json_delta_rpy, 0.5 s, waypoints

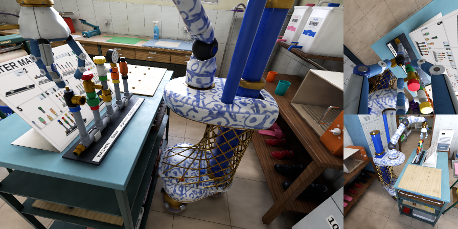R 421 419 1065, -1 0 -100, 46 -89 0, 49, tips 0 -33 147, 28 16 147, -28 16 147. Base. Camera 99 754 1235, 9 -81 -58, -99 -16 6

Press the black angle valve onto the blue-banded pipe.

{"arm": {"position": {"x": -0.5, "y": -0.1, "z": -12.5}, "rotation": {"roll": -0.1, "pitch": 0.0, "yaw": 0.1}, "thumb": {"thumb_x": 0.0, "thumb_y": 0.1, "thumb_z": 0.0}, "index": {"index_x": 0.7, "index_y": 0.4, "index_z": 0.0}, "middle": {"middle_x": -0.6, "middle_y": 0.1, "middle_z": 0.0}}}
